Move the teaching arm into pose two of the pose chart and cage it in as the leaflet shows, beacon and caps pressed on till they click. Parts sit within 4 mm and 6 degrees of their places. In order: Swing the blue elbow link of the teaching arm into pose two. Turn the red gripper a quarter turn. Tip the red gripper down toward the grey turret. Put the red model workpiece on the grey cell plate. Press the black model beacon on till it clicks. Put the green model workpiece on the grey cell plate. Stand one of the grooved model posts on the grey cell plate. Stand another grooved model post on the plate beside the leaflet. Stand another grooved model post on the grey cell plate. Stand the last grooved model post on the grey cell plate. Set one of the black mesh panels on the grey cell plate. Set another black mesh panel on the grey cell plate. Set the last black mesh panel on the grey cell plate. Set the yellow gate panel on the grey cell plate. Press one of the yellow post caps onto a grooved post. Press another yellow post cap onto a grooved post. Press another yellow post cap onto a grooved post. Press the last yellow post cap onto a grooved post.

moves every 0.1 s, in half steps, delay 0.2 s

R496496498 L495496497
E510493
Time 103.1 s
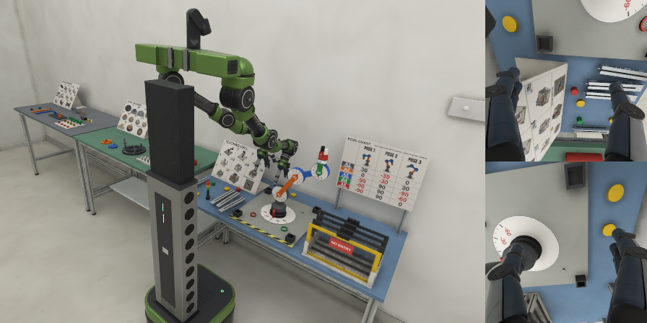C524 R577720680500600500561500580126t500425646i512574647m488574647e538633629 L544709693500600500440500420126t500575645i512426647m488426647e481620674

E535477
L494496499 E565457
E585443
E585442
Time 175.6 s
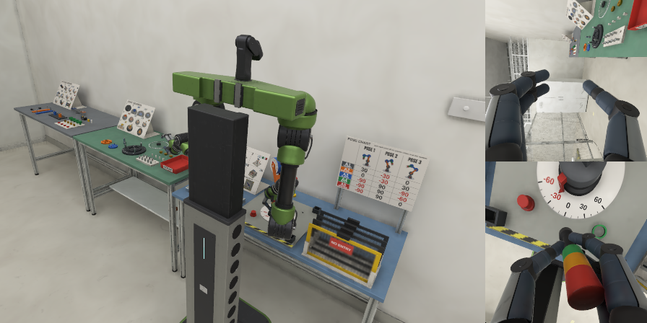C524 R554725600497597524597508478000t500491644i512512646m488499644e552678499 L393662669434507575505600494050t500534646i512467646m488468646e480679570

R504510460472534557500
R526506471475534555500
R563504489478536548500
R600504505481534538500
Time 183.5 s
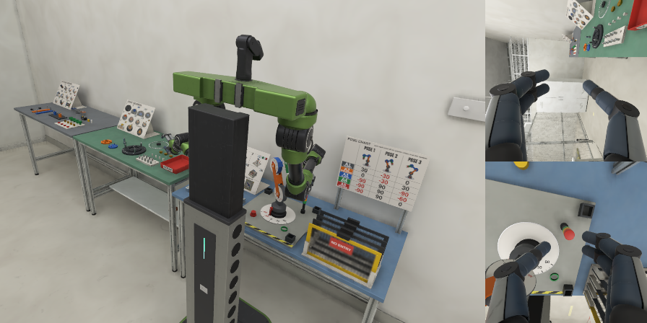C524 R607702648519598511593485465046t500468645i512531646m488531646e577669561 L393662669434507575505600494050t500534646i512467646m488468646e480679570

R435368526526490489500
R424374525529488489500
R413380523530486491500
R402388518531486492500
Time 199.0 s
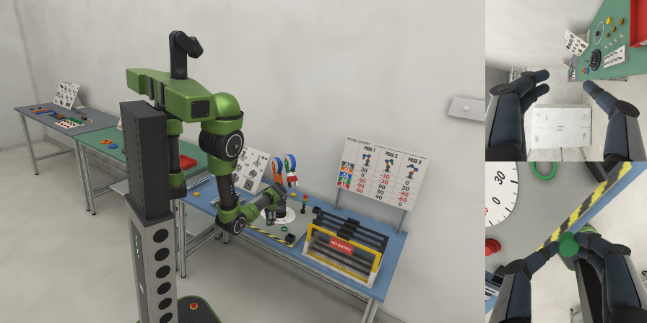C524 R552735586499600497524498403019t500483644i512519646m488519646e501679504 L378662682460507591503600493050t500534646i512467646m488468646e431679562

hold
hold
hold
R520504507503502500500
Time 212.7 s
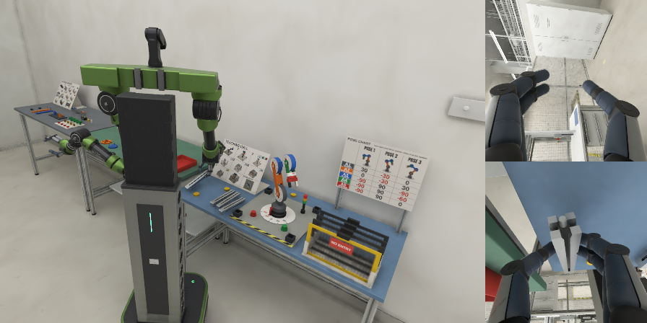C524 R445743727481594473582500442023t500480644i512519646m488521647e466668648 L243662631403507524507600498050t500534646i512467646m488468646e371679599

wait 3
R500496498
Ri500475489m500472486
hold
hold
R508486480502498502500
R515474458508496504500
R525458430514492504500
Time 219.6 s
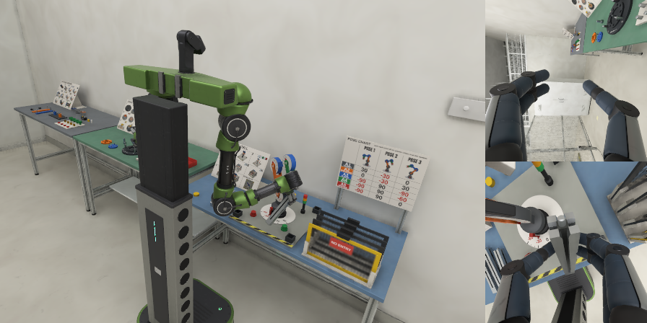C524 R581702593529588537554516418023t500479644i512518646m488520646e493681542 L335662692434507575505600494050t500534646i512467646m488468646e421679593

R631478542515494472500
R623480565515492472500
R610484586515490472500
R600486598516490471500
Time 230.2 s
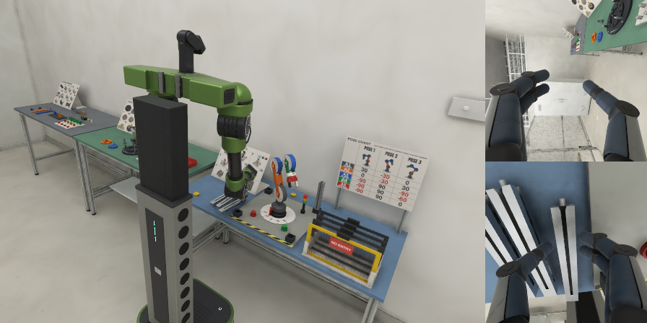C524 R510752662500600499575500434039t500471645i512527646m488527646e504677569 L334662692434507575505600494050t500534646i512467646m488468646e421679593

hold
Rt500504500i500496500m500496500
Rt500505500i500495500m500495500
Rt500505500
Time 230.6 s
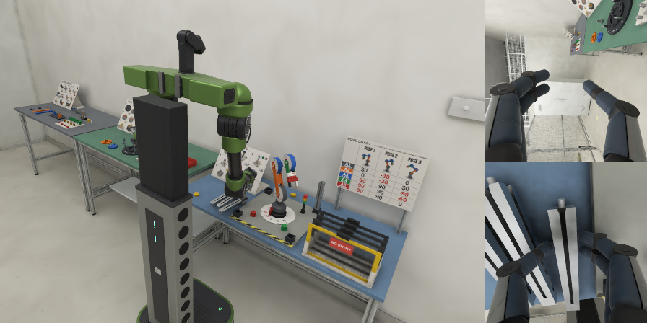C524 R510755662500600500575500434038t500472645i512527646m488527646e504677569 L334662692434507575505600494050t500534646i512467646m488468646e421679593

Rt500505500i500495500m500495500
Rt500505500i500495500m500495500
Rt500505500i500495500m500495500
Rt500506498i500496499m500496499
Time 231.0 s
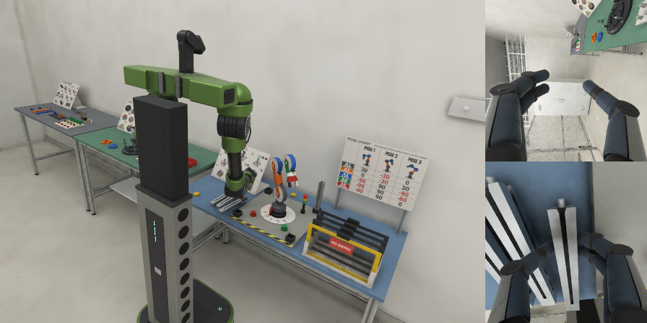C524 R510755662500600500575500434027t500478646i512521647m488521647e504677569 L334662692434507575505600494050t500534646i512467646m488468646e421679593

Rt500518492i500486495m500486495
Rt500530485i500477490m500477490
Rt500532482i500474488m500474488
R499496498i500473488m500473488
R499486498t500530484
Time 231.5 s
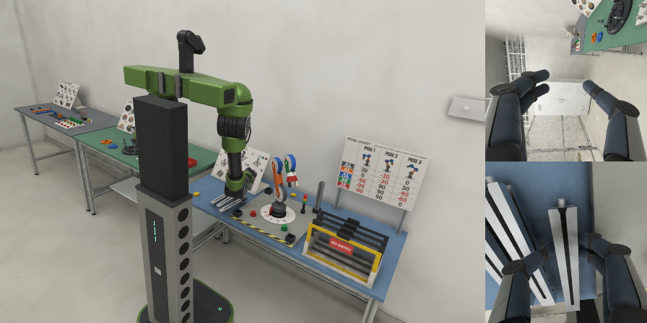C524 R510755662500600500575500434023t500481644i512520646m488520647e504677569 L334662692434507575505600494050t500534646i512467646m488468646e421679593

R499474498m500472488
R500458497
R500446497
R500438497
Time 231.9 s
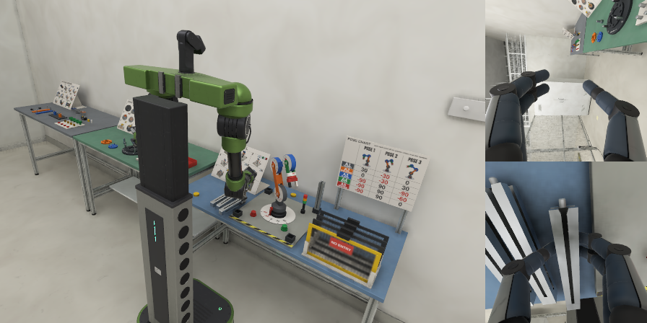C524 R510753662500600500575500434022t500481644i512520646m488521647e504677568 L334662692434507575505600494050t500534646i512467646m488468646e421679593

R500442497
R500458497
hold
hold
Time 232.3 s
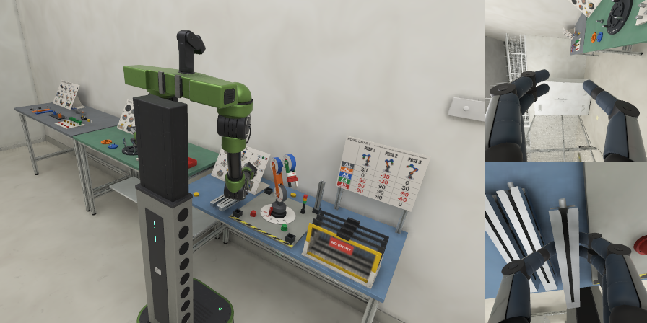C524 R510744662501600500575500434022t500481644i512520646m488521647e503678566 L334662692434507575505600494050t500534646i512467646m488468646e421679593

hold
R500496500
hold
R503496500501500502500t500529486m500472487
R512488506512498499500
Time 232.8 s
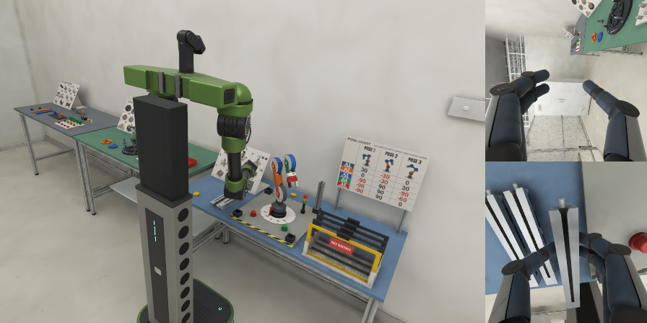C524 R510743662501600500575500434022t500481644i512520646m488521647e504677567 L334662692434507575505600494050t500534646i512467646m488468646e421679593

R526478516524498495500
R543462529539496489500
R557450535551496486500
R566438541560496481500
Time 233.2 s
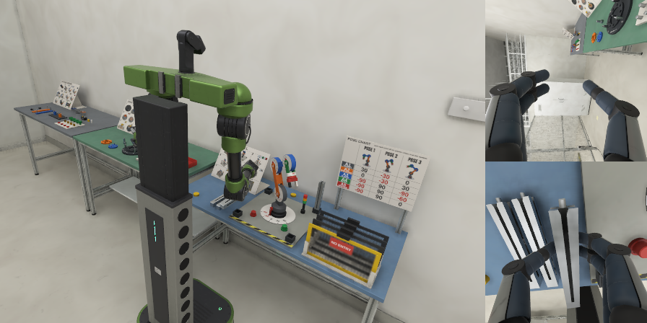C524 R513740665503599510576505435022t500481644i512520646m488520647e503678564 L334662692434507575505600494050t500534646i512467646m488468646e421679593

R570432539563496477500
R571428538562498473500
R570426536561500471500
R570428533558500468500
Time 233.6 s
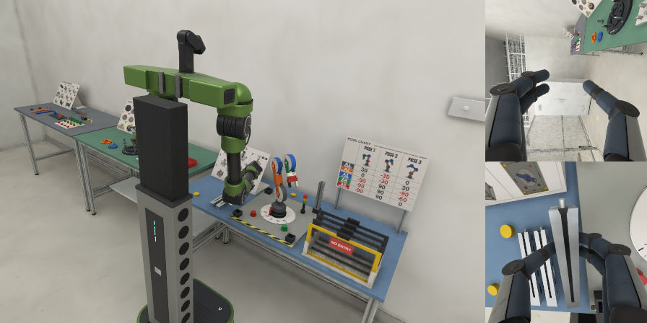C524 R524730672513590542579517441022t500481644i512520646m488520647e503680556 L334662692434507575505600494050t500534646i512467646m488468646e421679593

R569428532559502465500
R567432528556504462500
R564434528555506460500
R561440527551508458500
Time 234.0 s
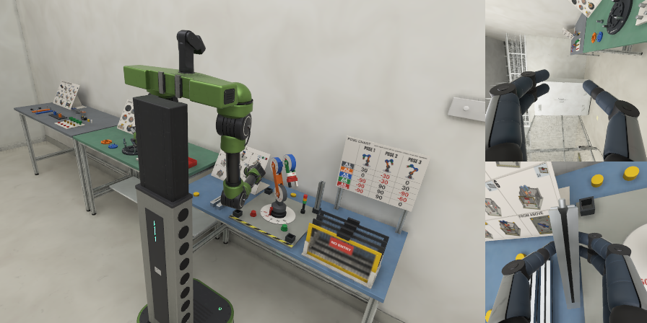C524 R536718679528568568582520446022t500481644i512520646m488520647e502680551 L334662692434507575505600494050t500534646i512467646m488468646e421679593

R562446532549510455500
R562450539547514452500
R564454548543518450500
R567460563539520448500
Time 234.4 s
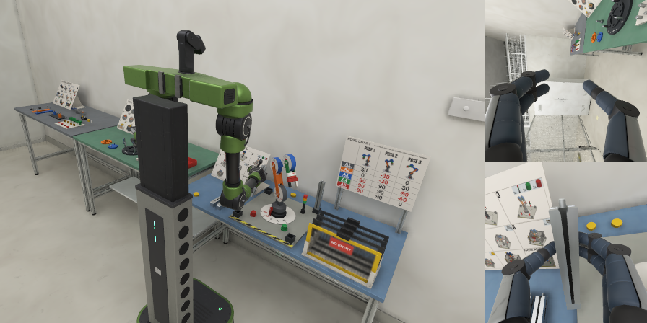C524 R546709684544538581584515447022t500481644i512520646m488520647e502680551 L334662692434507575505600494050t500534646i512467646m488468646e421679593

R566466576533522450500
R558482571524520458500
R543500557517516468500
R527506535509510481500
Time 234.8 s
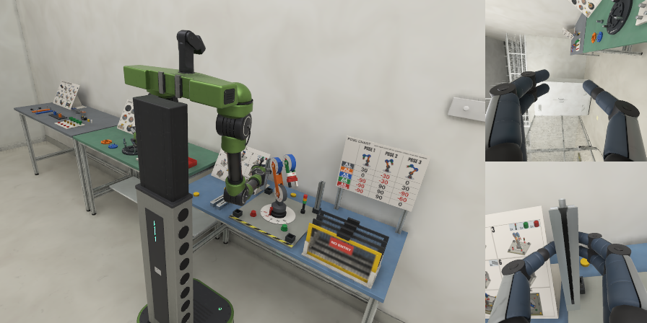C524 R557703696559509580580504440022t500481644i512520646m488520646e506678563 L335662692434507575505600494050t500534646i512467646m488468646e421679593

R513504515
Rt500528486i500472487m500471486
R500498500502502499500
hold
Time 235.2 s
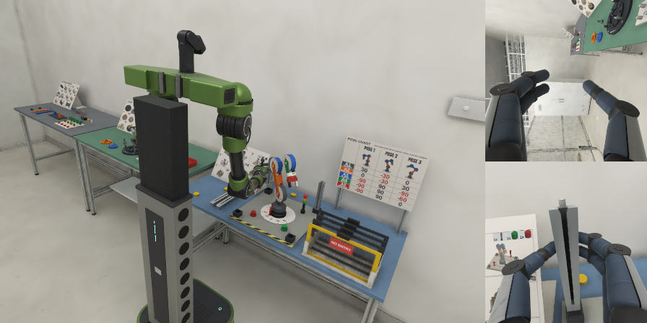C524 R560704700563501577577500437022t500481644i512520646m488520646e508676569 L334662692434507575505600494050t500534646i512467646m488468646e421679593

R499498498
hold
R500498497
R501506494
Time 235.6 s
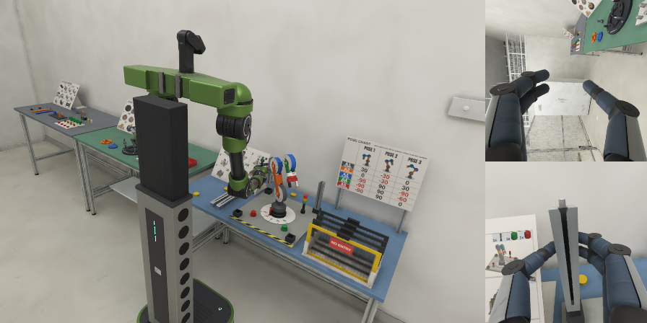C524 R560704700564500577577500436022t500481644i512520646m488520646e508676569 L334662692434507575505600494050t500534646i512467646m488468646e421679593

R500514493502498499500
R500520493
R501520494
R500518497
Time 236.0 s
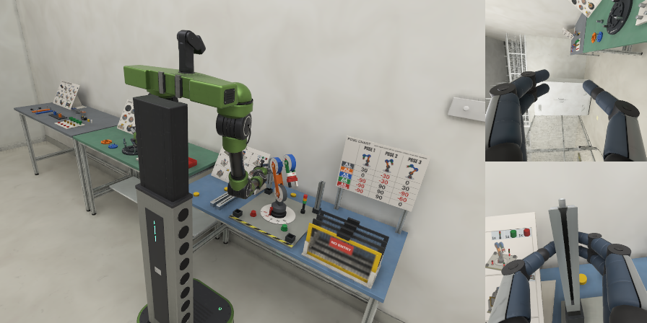C524 R560706700563500577577500437022t500481644i512520646m488520646e509676570 L334662692434507575505600494050t500534646i512467646m488468646e421679593

R500516497
R500516497
R499514498
hold
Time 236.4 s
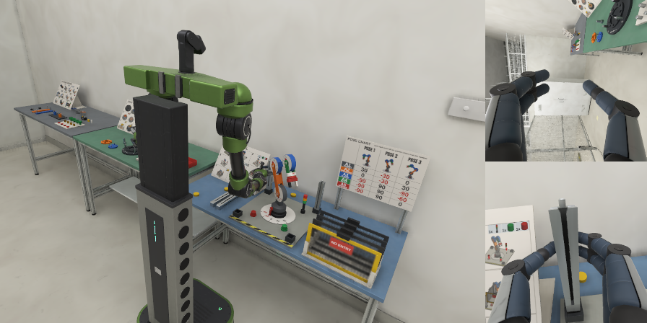C524 R561709699563500578578500437022t500481644i512520646m488520646e509676571 L334662692434507575505600494050t500534646i512467646m488468646e421679593

R499502498
hold
hold
hold
hold
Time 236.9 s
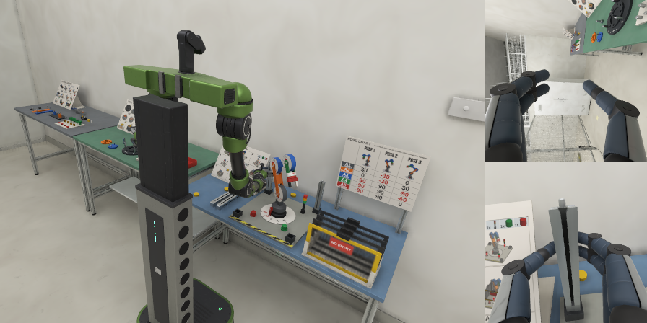C524 R560711699563500578578500437022t500481644i512520646m488520646e510675572 L334662692434507575505600494050t500534646i512467646m488468646e421679593

R500498497
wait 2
R500508497
R499516496t500528487
R499522496
R500524497
R500524497
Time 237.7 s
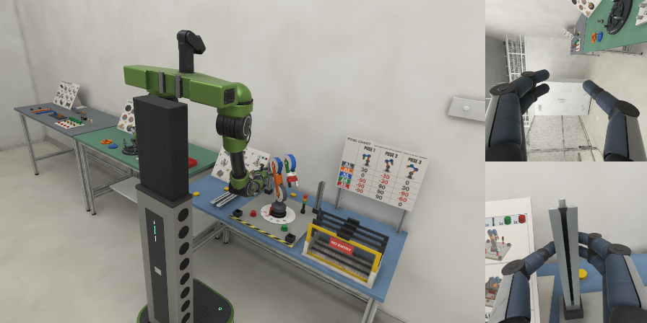C524 R561713699563500578578500437022t500481644i512520646m488520646e510675573 L334662692434507575505600494050t500534646i512467646m488468646e421679593

R500522497
R500514497
hold
hold
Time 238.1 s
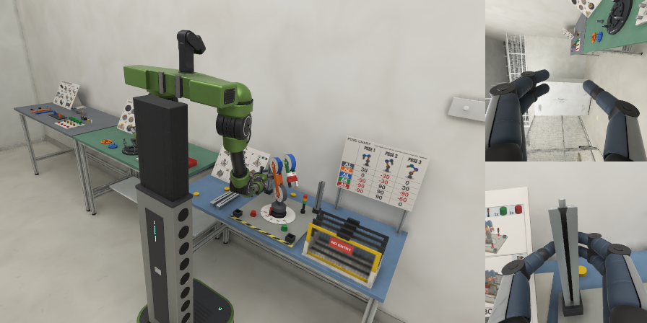C524 R561716699563499578578500437022t500481644i512520646m488520646e511674575 L334662692434507575505600494050t500534646i512467646m488468646e421679593

hold
hold
R499502496
R499500496t500522491i500478491m500478491
R499498496t500508498i500492498m500492498
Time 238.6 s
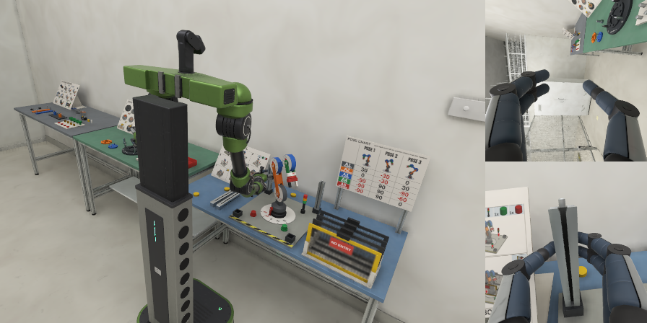C524 R561716699563499578578500437022t500481644i512520646m488520646e511674575 L334662692434507575505600494050t500534646i512467646m488468646e421679593

Rt500499500i500501500m500501500
Rt500498500i500502500m500502500
Rt500497500i500503500m500503500
Rt500497500i500503500m500503500
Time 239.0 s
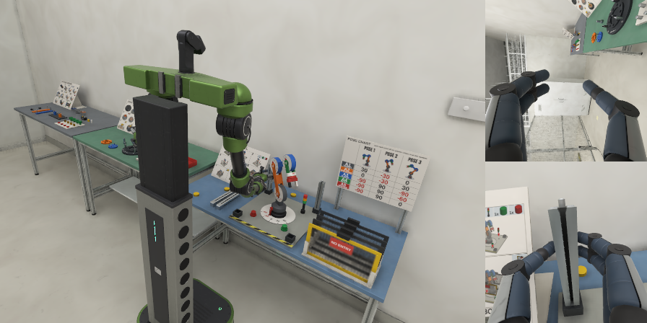C524 R561716699563500578578500437027t500478645i512522647m488522646e511674575 L334662692434507575505600494050t500534646i512467646m488468646e421679593

Ri500503500m500503500
R499498498
Rt500498500i500502500m500502500
hold
R497498495t500495501i500504500m500504500
R487498482i500504500m500504500
R472500464
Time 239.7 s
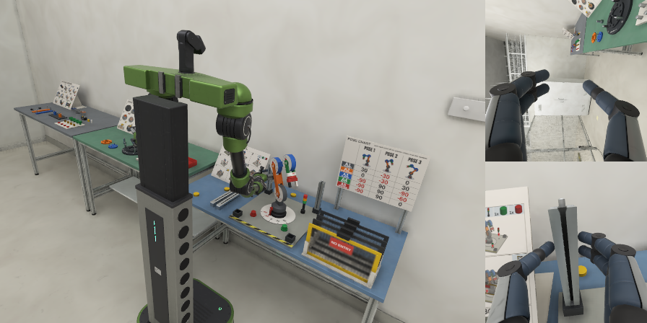C524 R560716699563500578578500437036t500473645i512526647m488526647e511674575 L334662692434507575505600494050t500534646i512467646m488468646e421679593

R451502442497498502500t500498500
R434506429493496507500t500502500i500499500m500499500
R433514440481492518500t500501500
R438522461471488528500
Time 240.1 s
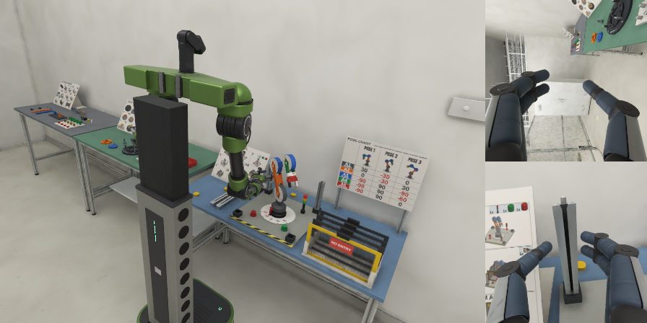C524 R554717692562502578578500438042t500470646i512529647m488529647e506678565 L334662692434507575505600494050t500534646i512467646m488468646e421679593

R444526476464486533500i500499500
R448530483460486536500
R444532483456488539500
R437532484452488539500
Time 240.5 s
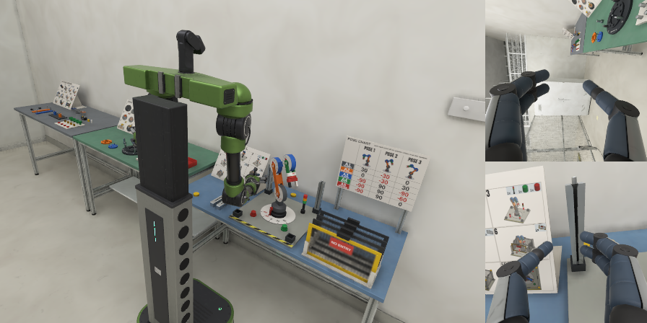C524 R544721688554525580582503444040t500471646i512528647m488528647e502680555 L334662692434507575505600494050t500534646i512467646m488468646e421679593

R430534481449490539500
R429534480446492538500
R432536480444496538500
R432534480442498536500
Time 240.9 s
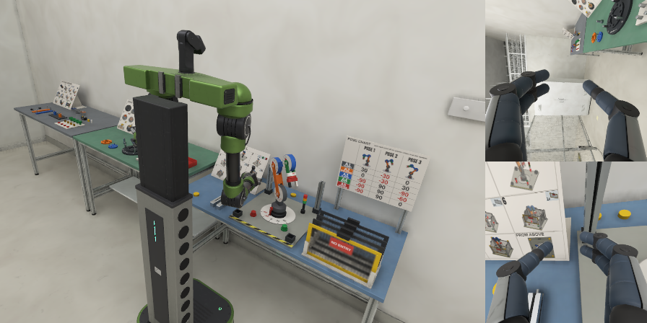C524 R533727686540555573585507448040t500471646i512528647m488528647e501680554 L334662692434507575505600494050t500534646i512467646m488468646e421679593

R432532480442500536500
R430528481442502536500
R430526481441502535500
R430522481440504533500
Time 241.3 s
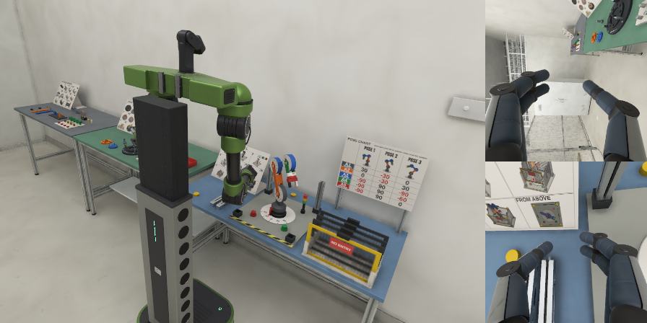C524 R521733683526581552584508447040t500471646i512528647m488528647e502679560 L335662692434507575505600494050t500534646i512467646m488468646e421679593

R428520482439504531500
R428518482439504529500
R434516483444502525500
R445512485454502521500
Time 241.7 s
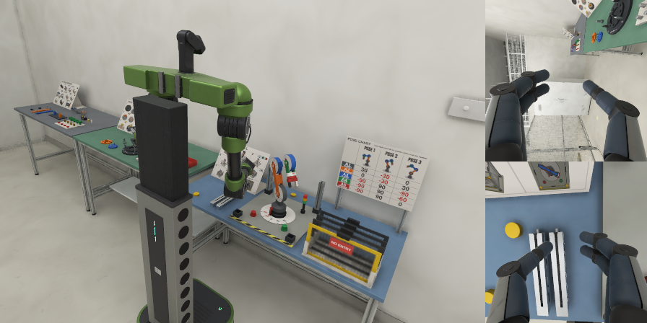C524 R509738680510597523582505443040t500471646i512528647m488528647e503676572 L334662692434507575505600494050t500534646i512467646m488468646e421679593

R462508488464502516500
R477504492
hold
hold
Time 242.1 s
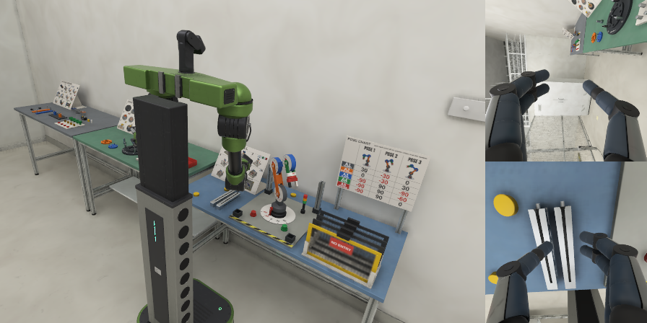C524 R502740677501600501581500442040t500471646i512528647m488528647e503672582 L334662693434507575505600494050t500534646i512467646m488468646e421679593

hold
hold
hold
R505520497501500502500
R507540495
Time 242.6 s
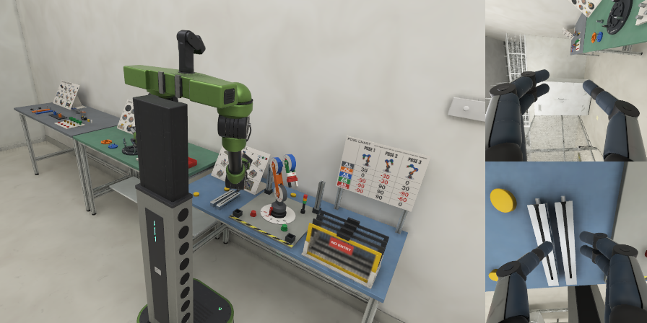C524 R501740677500600500581500442040t500471646i512528647m488528647e504672582 L334662692434507575505600494050t500534646i512467646m488468646e421679593

R508552494501498502500
R507550495
R503544498
R503536498
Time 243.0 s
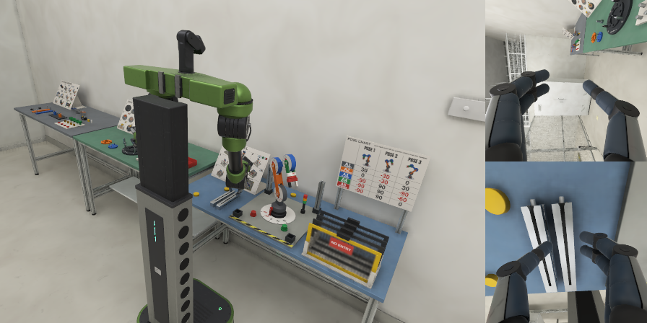C524 R502747677499600500582500442040t500471646i512528647m488528647e504671583 L334662692434507575505600494050t500534646i512467646m488468646e421679593

R503530498
R504524495
R505522494
R507520493
